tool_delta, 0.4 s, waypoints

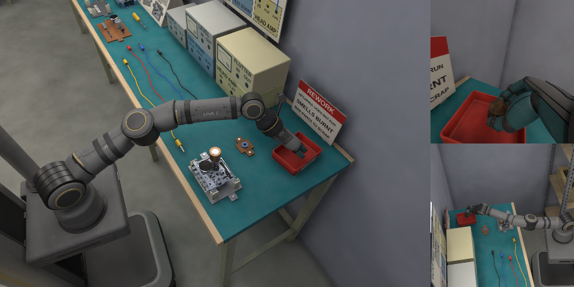R 254 696 512, 48 83 29, 51 0 -86, 25, tips 13 18 105, 18 56 105, 3 56 106. Base. Camera 757, 0 80 60, 100 0 0

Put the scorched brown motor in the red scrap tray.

R482501526499498499485t499510498i500494498m500495498
